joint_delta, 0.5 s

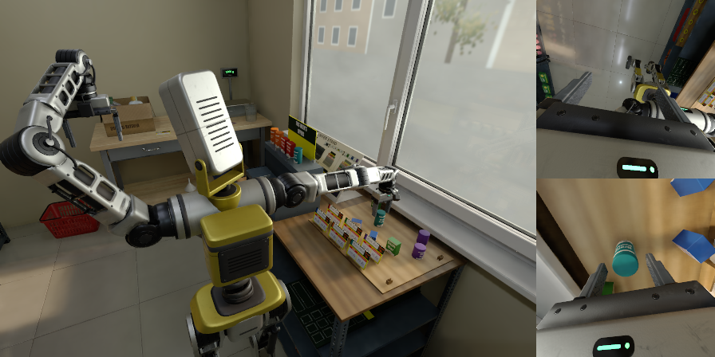R joints 4 86 -40 24 -57 73 112, 149 -784 84, 0 0 -100, 3 100 0, 68. L joints 8 146 26 86 -29 115 -159, 272 298 584, 0 0 -100, 0 -100 0, 110. Torso joints 467. Base. Camera -645 172 874, 80 -37 -48, -42 -91 0

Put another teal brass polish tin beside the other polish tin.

R515488501489482499497462 B500500500
